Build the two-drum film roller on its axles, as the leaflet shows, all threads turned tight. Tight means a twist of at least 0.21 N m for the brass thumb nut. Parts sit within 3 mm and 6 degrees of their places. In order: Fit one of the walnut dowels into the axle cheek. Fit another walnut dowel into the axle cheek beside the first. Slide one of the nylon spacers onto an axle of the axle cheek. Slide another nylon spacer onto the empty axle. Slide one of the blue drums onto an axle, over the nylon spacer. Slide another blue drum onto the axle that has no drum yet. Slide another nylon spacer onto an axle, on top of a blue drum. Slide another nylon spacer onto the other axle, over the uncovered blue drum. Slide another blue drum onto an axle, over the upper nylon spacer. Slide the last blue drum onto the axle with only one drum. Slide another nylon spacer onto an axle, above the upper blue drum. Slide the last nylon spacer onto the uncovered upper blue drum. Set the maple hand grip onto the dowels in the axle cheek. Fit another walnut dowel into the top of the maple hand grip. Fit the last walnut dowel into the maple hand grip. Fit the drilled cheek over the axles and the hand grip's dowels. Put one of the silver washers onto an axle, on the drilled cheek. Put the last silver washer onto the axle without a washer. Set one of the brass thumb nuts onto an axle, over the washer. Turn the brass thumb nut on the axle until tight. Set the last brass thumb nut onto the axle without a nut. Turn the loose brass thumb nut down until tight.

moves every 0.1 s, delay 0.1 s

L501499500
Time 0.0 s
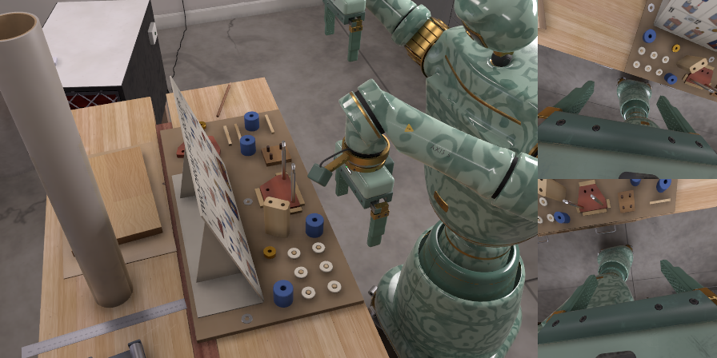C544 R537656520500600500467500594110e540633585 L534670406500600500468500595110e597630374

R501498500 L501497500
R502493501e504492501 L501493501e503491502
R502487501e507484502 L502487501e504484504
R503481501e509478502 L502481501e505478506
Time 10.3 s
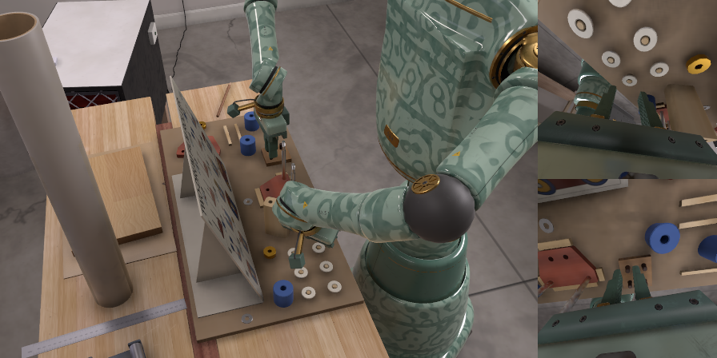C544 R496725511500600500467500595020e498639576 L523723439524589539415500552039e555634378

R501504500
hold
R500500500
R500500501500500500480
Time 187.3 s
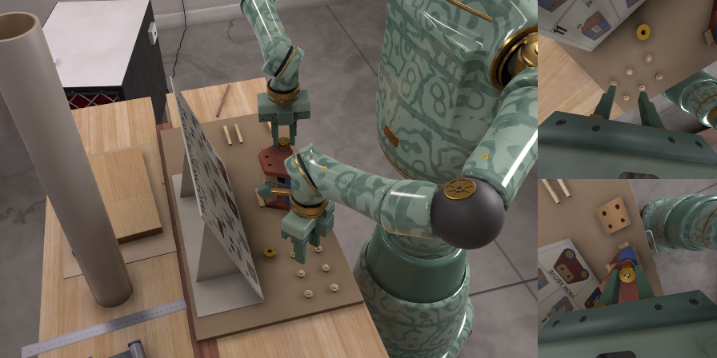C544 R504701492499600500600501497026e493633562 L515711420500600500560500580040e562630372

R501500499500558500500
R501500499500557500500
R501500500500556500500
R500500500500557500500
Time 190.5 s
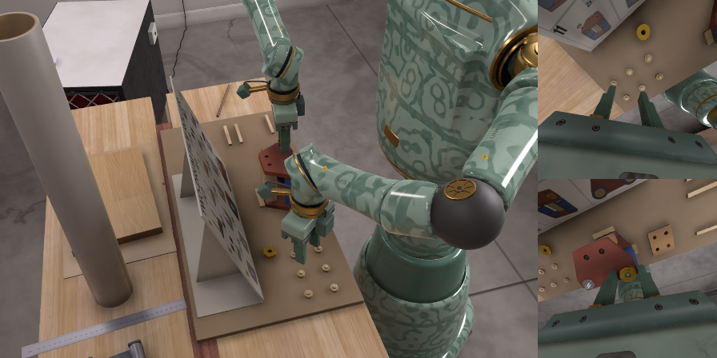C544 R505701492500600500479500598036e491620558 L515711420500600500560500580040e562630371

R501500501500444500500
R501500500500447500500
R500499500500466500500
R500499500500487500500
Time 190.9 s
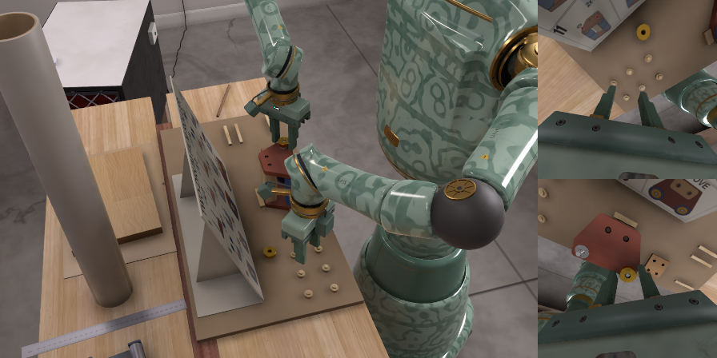C544 R505702492500600500417500555036e491614556 L515711420500600500560500580040e562630371

R500500500500498500500
R500500500500501500464
hold
hold
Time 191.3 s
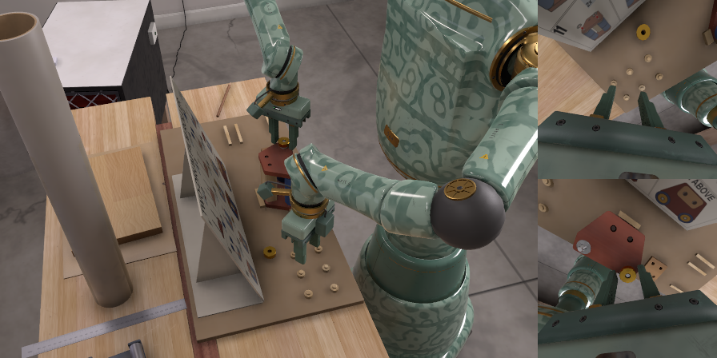C544 R504701492500600500414500551027e491613555 L515711420500600500560500580040e562630371

hold
R501499500500504500500
R501499500500523500500e500510504
R501499500500544500500
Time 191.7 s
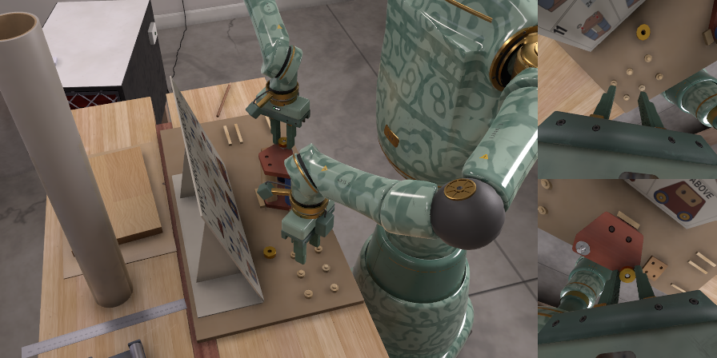C544 R504701492500600500422500562026e491615556 L515711420500600500560500580040e562630372

R501500500500555500500
R501500500500557500500
R501500500500557500500
R501500500500557500500
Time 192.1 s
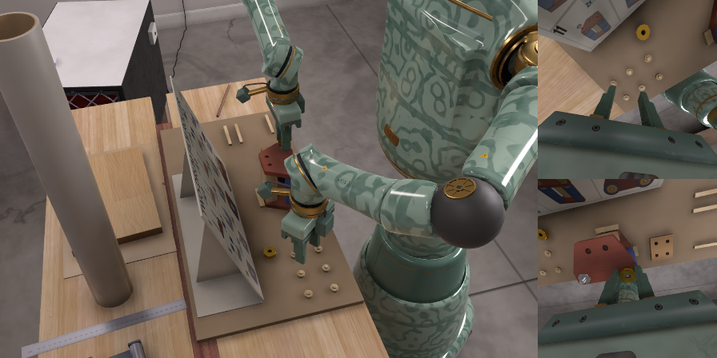C544 R504701492499600500482500598026e491620558 L515711420500600500560500580040e562630372

R501500500500557500500
R501500500500557499500
R501500500500557499500
R502500500500557500500
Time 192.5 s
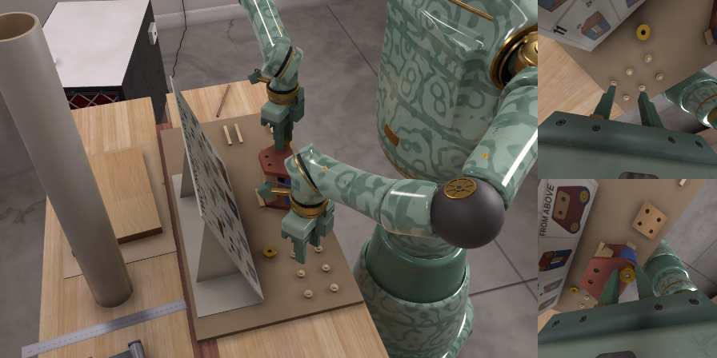C544 R504701492500600500569500572026e492627561 L515711420500600500560500580040e562630372

R502500499501557500500
R501500499500557500500
R501500500500556500500
R501500500500557500500
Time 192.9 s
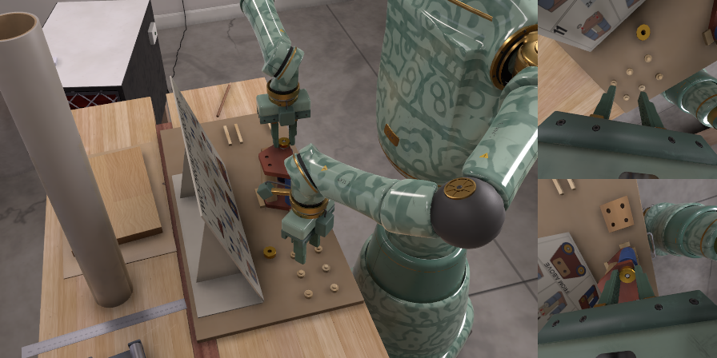C544 R504701492499600500600501497026e493634563 L515711420500600500560500580040e562630372

R501500499500557500500
R501500499500557500500
R501500499500558500500
R500500500500558500500
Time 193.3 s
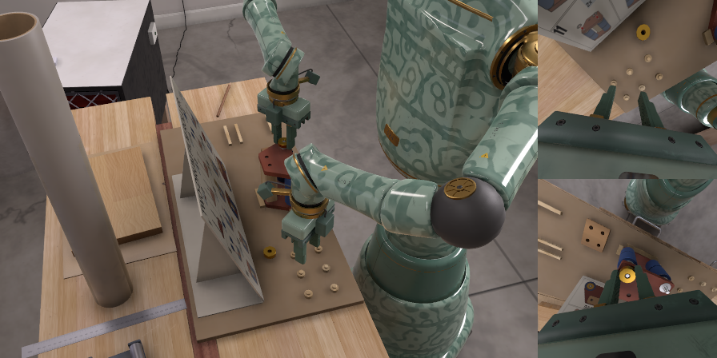C544 R504702492500600500572501431026e494639563 L515711420500600500560500580040e562630372

R500500500500557500500
R500500500500553500500
R501500500500534500500
R501500500500512500500
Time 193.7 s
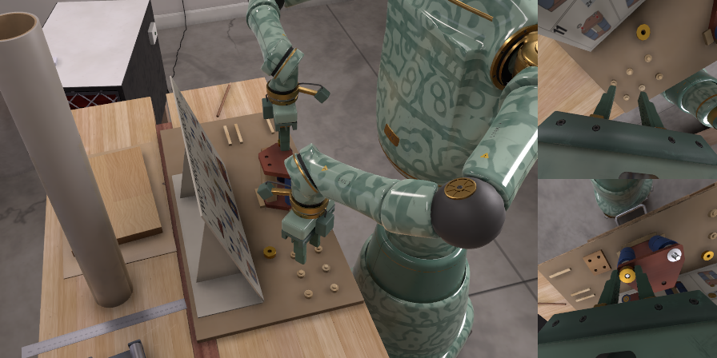C544 R504702492500600500500500400026e497647564 L515711420500600500560500580040e562630372

hold
hold
R501500500500500500510
hold
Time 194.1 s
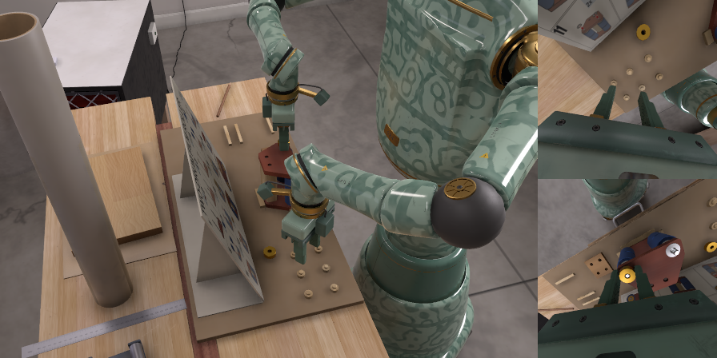C544 R504702492500600500498500400026e497647564 L515711420500600500560500580040e562630372

hold
R500499500
R500499500500496500500
R500499500500477500500
R500500500500455500500e495489498
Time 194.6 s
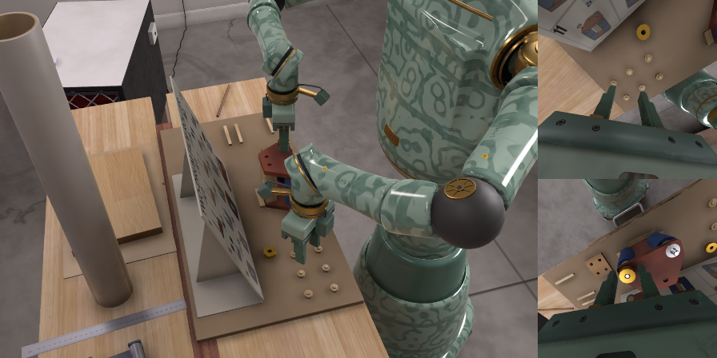C544 R505702492500600500504500400036e497646564 L515711420500600500560500580040e562630372

R500500500500445500500
R500500500500443500500
R500499500500442500500
R501499500500443499500
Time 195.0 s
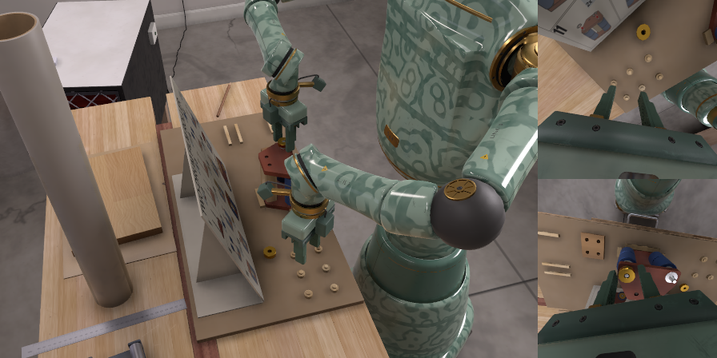C544 R504702492500600500566501425036e495641563 L515711420500600500560500580040e562630371

R501499500500443499500
R500499500499443500500
R500499501499443500500
R501500501500443500500
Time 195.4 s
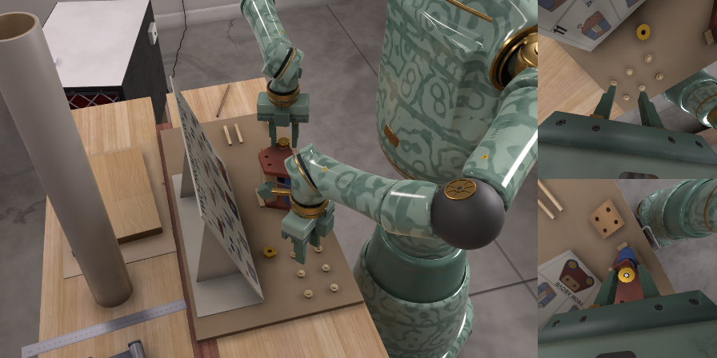C544 R504702492499600500600501510036e493632562 L515711420500600500560500580040e562630371

R501500500500443500500
R500499500500442499500
R500499500500443499500
R500499500500443500500
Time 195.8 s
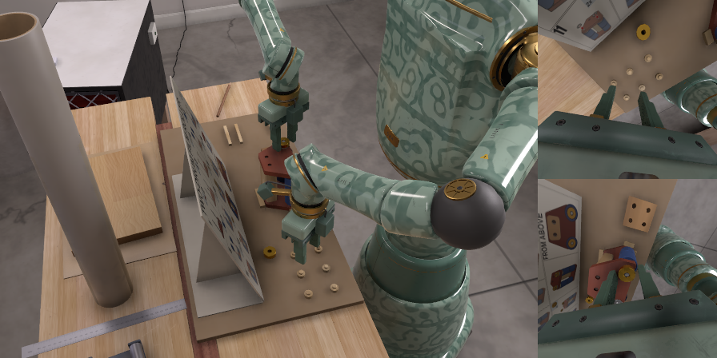C544 R504702492500600500559500581036e492625560 L515711420500600500560500580040e562630372

R501499500499443500500
R501499500500443500500
R500500500500443500500e500490494
R500500500500443500500
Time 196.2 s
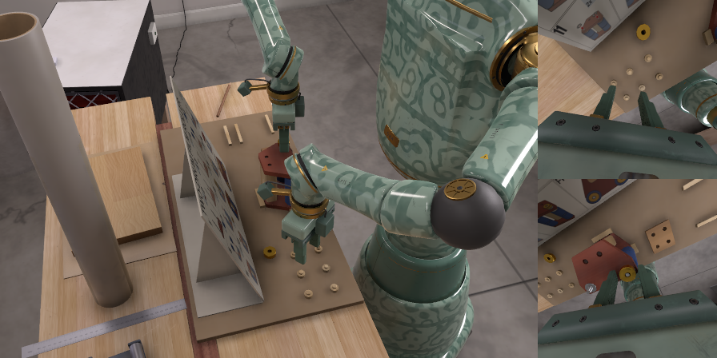C544 R504702492499600500490500600036e491620558 L515711420500600500560500580040e562630372

R501500500500442499500
R501499500500446499500
R500499500500466500500
hold
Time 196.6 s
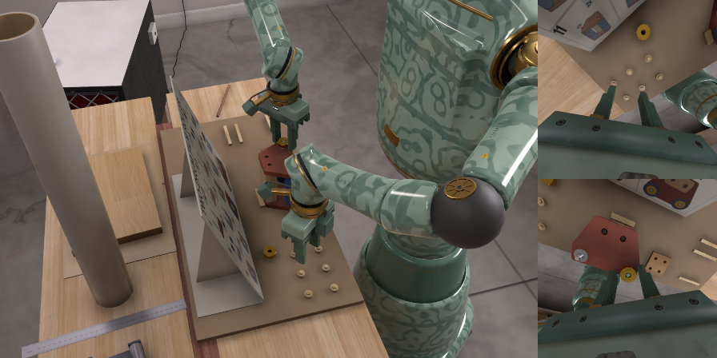C544 R504702492500600500416500555036e491614555 L515711420500600500560500580040e562630372

hold
R500499501500500500464
hold
R501500500
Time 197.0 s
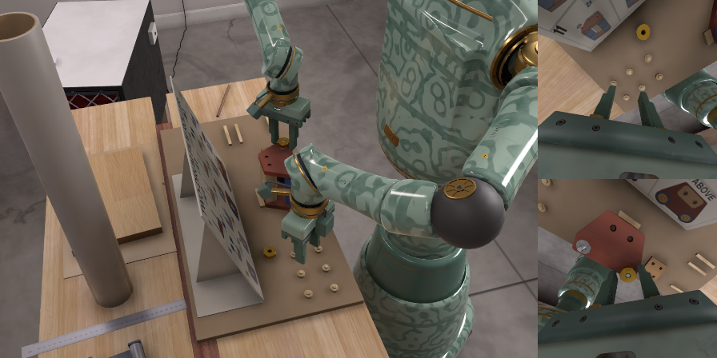C544 R504702492500600500414500551034e491614555 L515711420500600500560500580040e562630372

hold
R501500500500504500500
R501500500500521500500
R501500500500540500500
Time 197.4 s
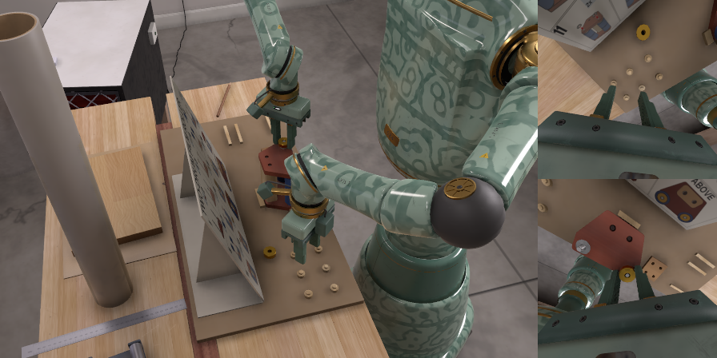C544 R504702492500600500415500553026e491614556 L515711420500600500560500580040e562630372

R501500500500550500500
R500500500500552500500
R500500500500552500500
R501500500500551500500
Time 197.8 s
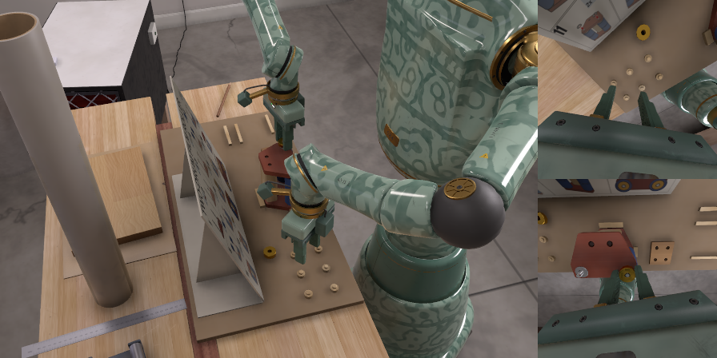C544 R504702492500600499474500597026e491620558 L515711420500600500560500580040e562630372

R501500500501552500500
R501500500501551500500
R501500500500552500500
R501500500500552500500
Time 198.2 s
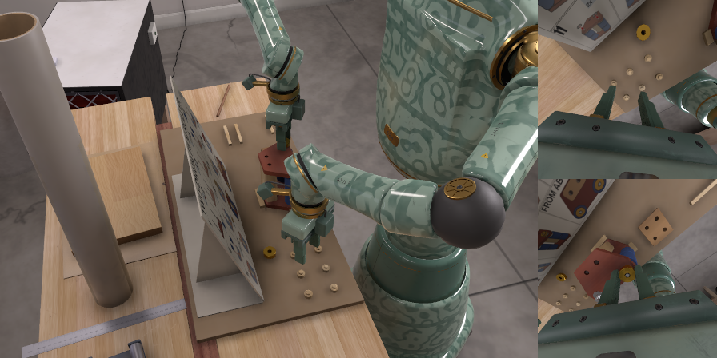C544 R504702492499600500546500589026e492625560 L515711420500600500560500580040e562630372

R501500500500552500500
R501500500500552500500
R501500500500552500500
R501500500500552500500
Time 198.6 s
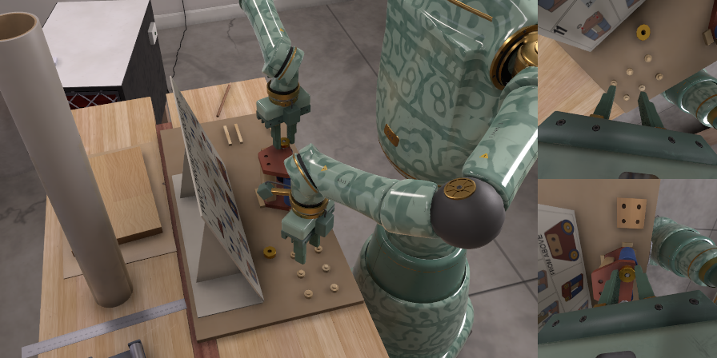C544 R504702492499600500595501533026e493631562 L515711420500600500560500580040e562630372

R501500500500553500500
R501500500500553500500
R501501500500553500500
R501501500500548500500
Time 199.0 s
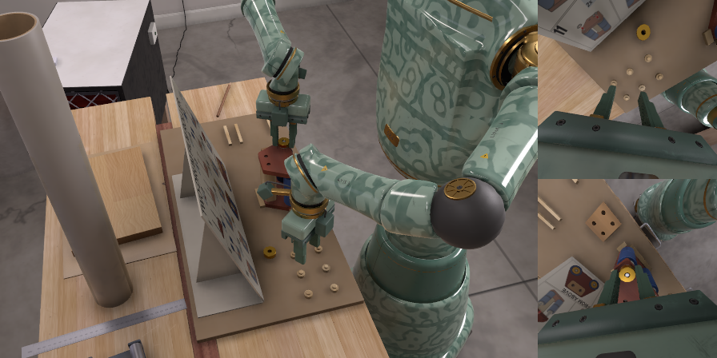C544 R504702492499600500594501467028e493636563 L515711420500600500560500580040e562630372

R501501500500531500500
R501500500500513500500
hold
hold
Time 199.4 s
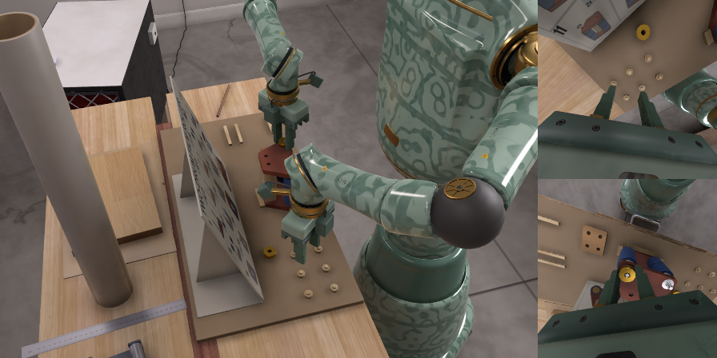C544 R504702492500600500570500428027e495640563 L515711420500600500560500580040e562630372

R501500500500515500500
R501500500500529500500e503513501
R501500500500535500500
R501500500500536500500
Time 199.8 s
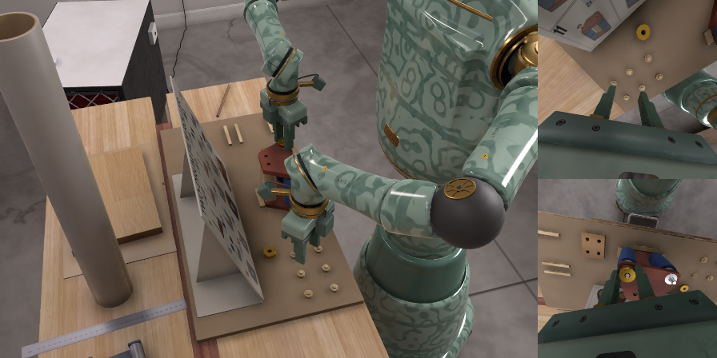C544 R504702492500600500554500416027e495642564 L515711420500600500560500580040e562630372

R501500499500537500500
R501501499500534500500
R501501500500522500500
hold
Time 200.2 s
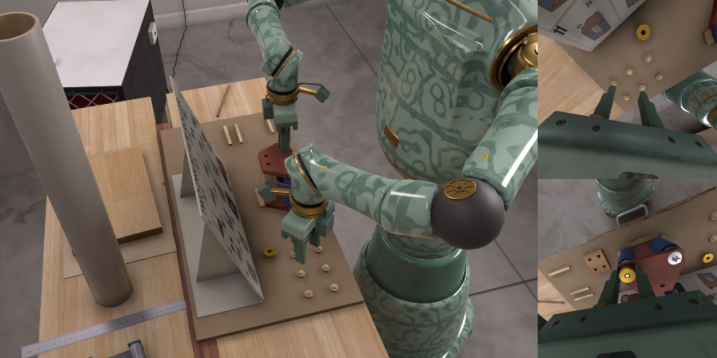C544 R504702492500600500502500400027e497648564 L515711420500600500560500580040e562630371

hold
R500500500500501500500
R500500500500501500510
hold
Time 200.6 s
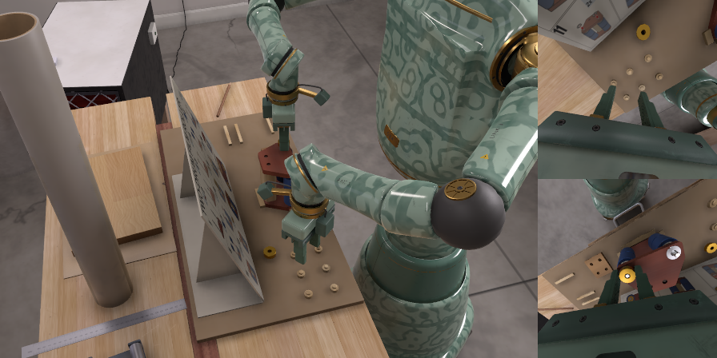C544 R504702492500600500499500400026e497648564 L515711420500600500560500580040e562630371

hold
hold
R501499500 L500500501
R501494500 L498501502500498500500
R500487500 L495504505500496500500
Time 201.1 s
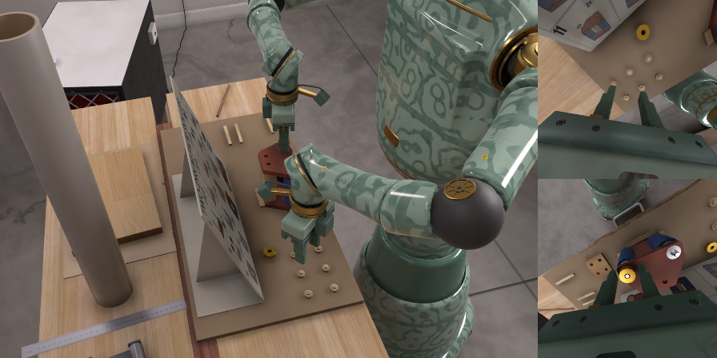C544 R505702492500600500498500400036e497648564 L515711421500600500559500580040e562630372

R499482501 L490507509500492500500
R499482505 L486511513500488500500
R496488517 L481513516500485500500
R493497529 L479515518500484501500
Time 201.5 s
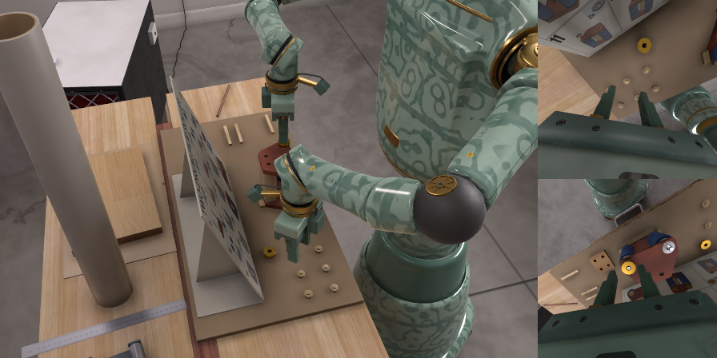C544 R504695494500600500498500400036e496644565 L510715425501600500548500588040e557632375

R490506540 L478515520500483501500
R489511547 L478515519500482501500
R488515550 L479514517500484501500
R488517550 L483512515500486501500
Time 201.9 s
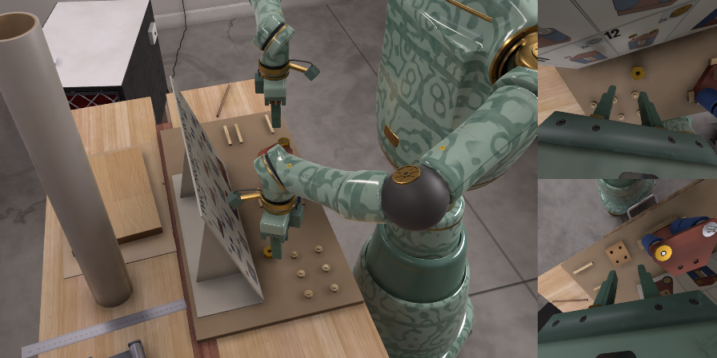C544 R500698511500600500498500400036e501642581 L501721433501600500525500597040e549636385

R488518550 L488508511500490501500
R489518549 L492505507500494501500
R490517546
R491515540
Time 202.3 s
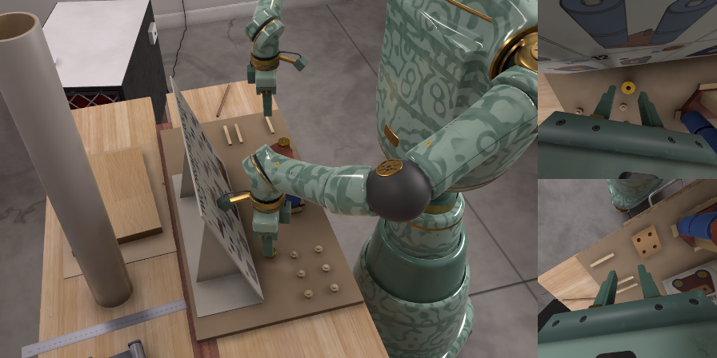C544 R494707534500600500498500400036e515639603 L496725437500600500512500599040e545640392

R493510529
R495506518
R498503508
hold
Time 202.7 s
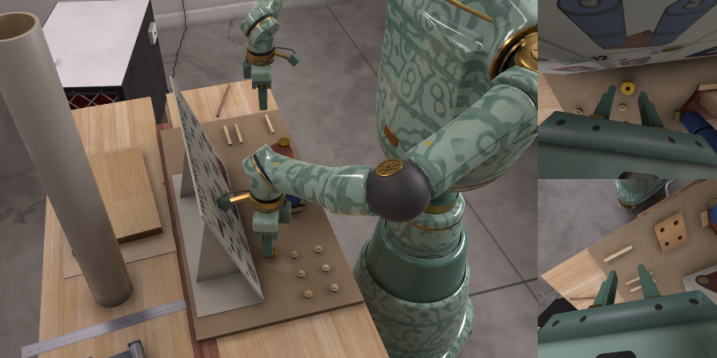C544 R492710543500600500498500400036e520637608 L496725437500600500512500599040e545640392

hold
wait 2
L501504500
L501509501
L501514501
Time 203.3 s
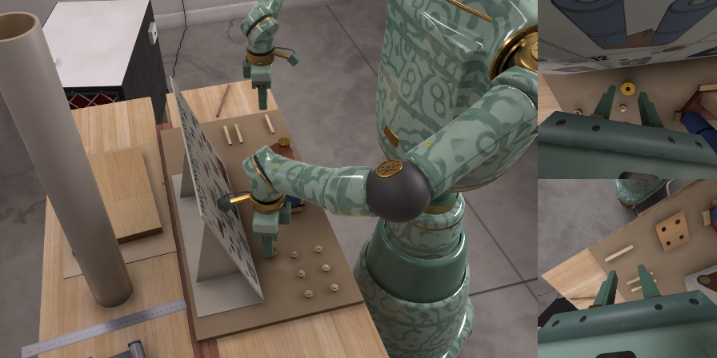C544 R492710543500600500498500400036e520637608 L496726437500600500512500599040e545640392

L501516500
L501514500
L500509500
L500505501
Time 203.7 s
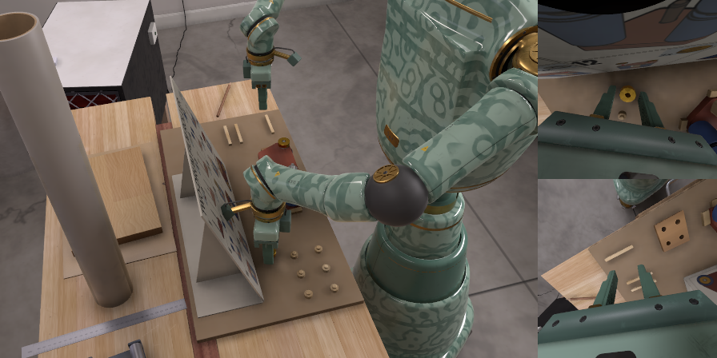C544 R492710543500600500498500400036e520637607 L496732437500600500512500599040e545644394

hold
hold
L501499499500499500460
hold
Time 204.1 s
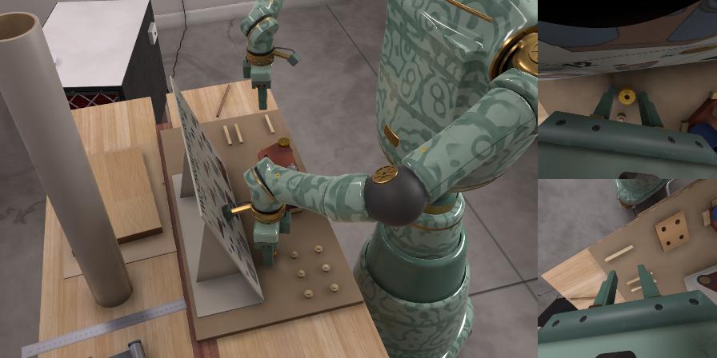C544 R492710543500600500498500400036e520637607 L496733437500600500512500599035e545645394

hold
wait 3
L500499501
L500494501
L500488501
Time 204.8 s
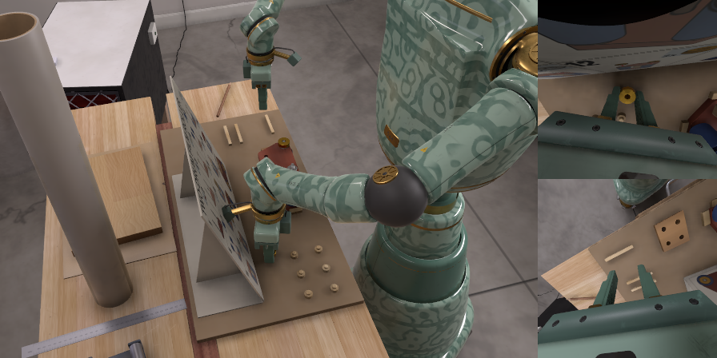C544 R492710543500600500498500400036e520637607 L496733437500600500511500599027e545645394

L502481503500498500500
L504475508500494500500
L506471516500489500500
L508470523501485499500e491476504
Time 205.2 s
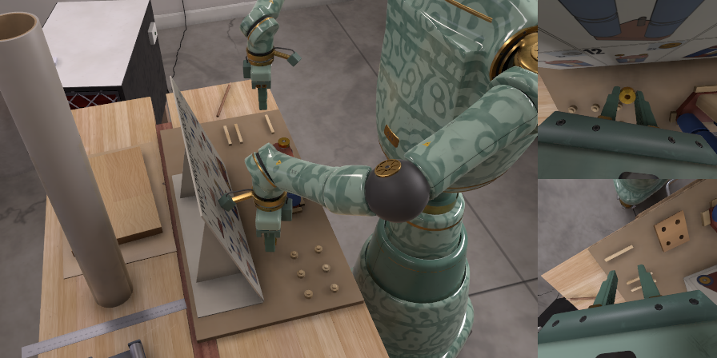C544 R492710543500600500498500400036e520637607 L498722440499600500502500600027e544638393

L509469528501483499500e489476509
L510468531500483500500
L511469531500483500500
L511470531500483500500
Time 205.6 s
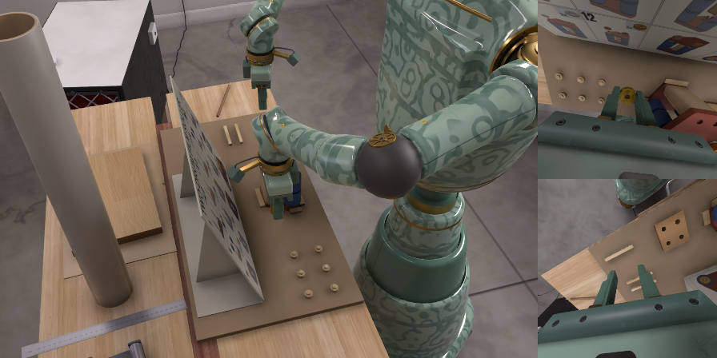C544 R492710543500600500498500400036e520637607 L502709453499600500478500597027e540628397

L511470532500482499500
L511472533501482499500
L511477531501484500500
L511483528500487500500
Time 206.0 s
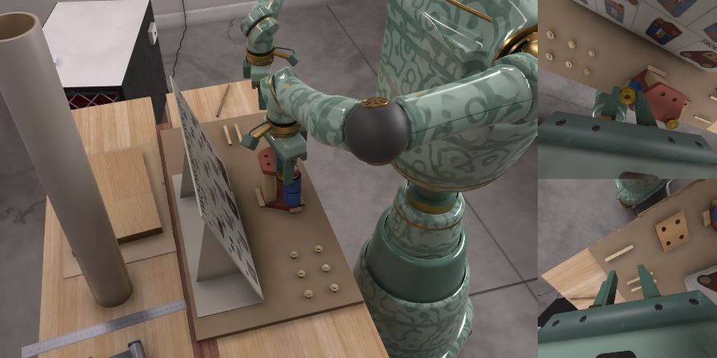C544 R492710543500600500498500400036e520637607 L506698466500600500454500589027e536618404

L508489521500491500500
L505494513500494500500
L503497506
L502499502501499500500
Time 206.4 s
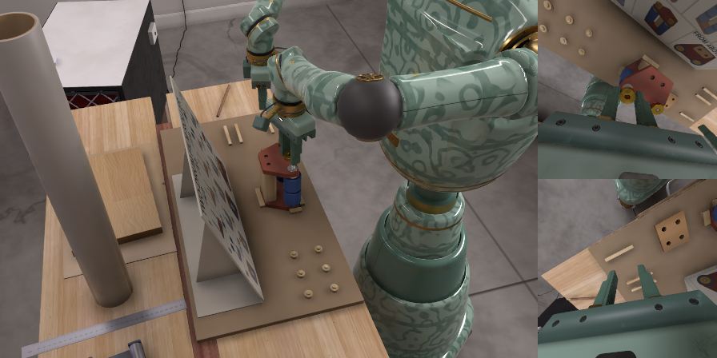C544 R492710543500600500498500400036e520637607 L509695472500600500445500584027e534614409

hold
hold
L502505501
L504510503499500499500
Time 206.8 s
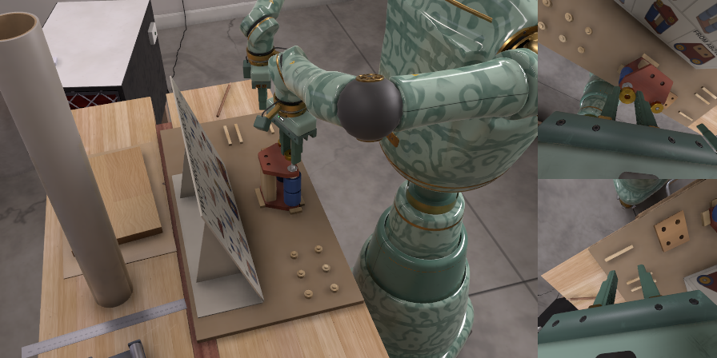C544 R492710543500600500498500400036e520637607 L509695472500600501445499584027e534615409

L503511503
L501508501
L501506500
L501507500
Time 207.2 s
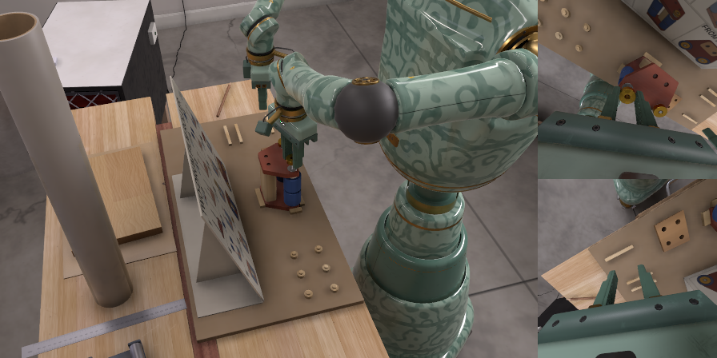C544 R492710543500600500498500400036e520637607 L510699473501600500445501584027e533618411

L501507500
L500507500
L500504500
hold
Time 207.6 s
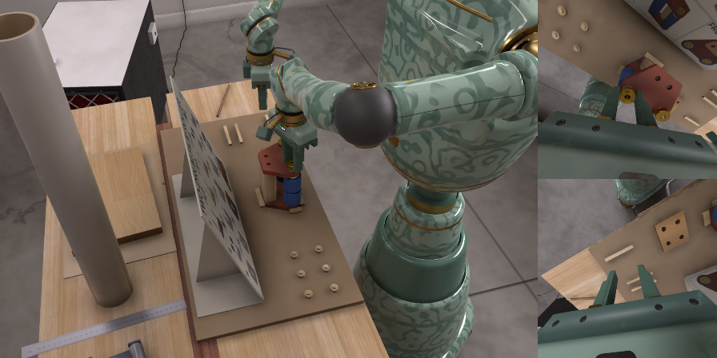C544 R492710543500600500498500400036e520637607 L510702473501600500445501584027e533619411

hold
L501501500500523500500
L501501500500546500500
L501501500500556500500
L501501500500557500500
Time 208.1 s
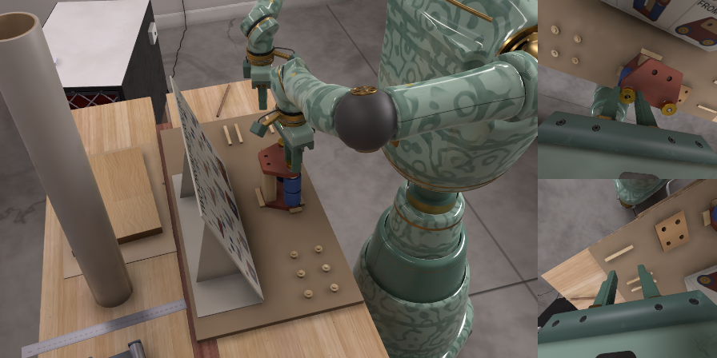C544 R492710543500600500498500400036e520637607 L510702473500600500484500599026e534623409

L501501500500557499500
L501501500499557499500
L501501500499557500500
L501501500500558500500
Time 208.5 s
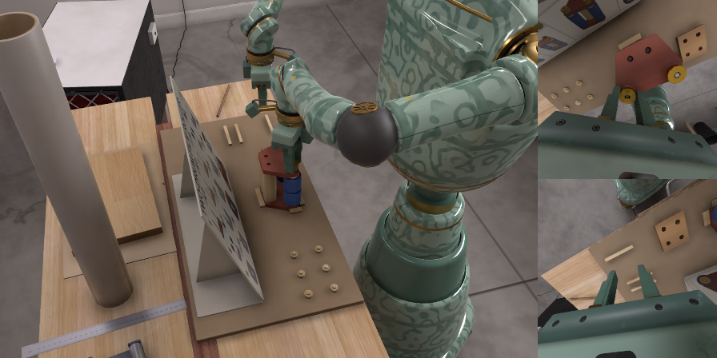C544 R492710543500600500498500400036e520637607 L510702473500600499554500584026e534627408

L500501500500557500500
L500502500499557500500
L501502500499558500500e504518498
L501502500500557500500
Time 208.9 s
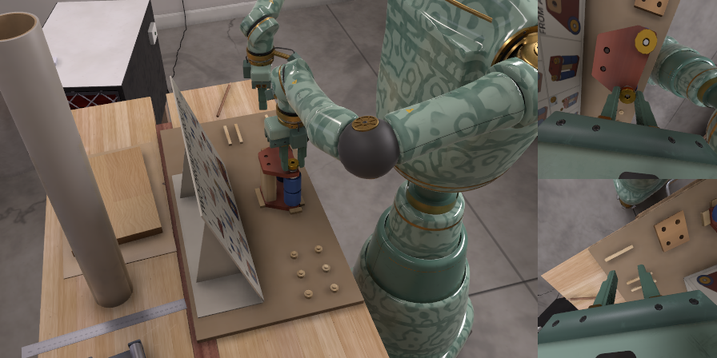C544 R492710543500600500498500400036e520637607 L510702473499600499600501507026e536634407

L501502500500557499500
L501502500500557499500
L501502500500558500500
L501502500500557500500
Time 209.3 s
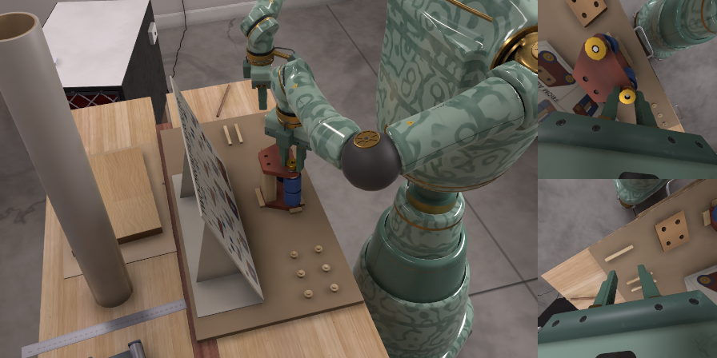C544 R492710543500600500498500400036e520637607 L510702473499600500572501431026e537640406

L501502500500558500500
L501502500500558499500
L501502500500558499500e504516501
L501502500500558500500
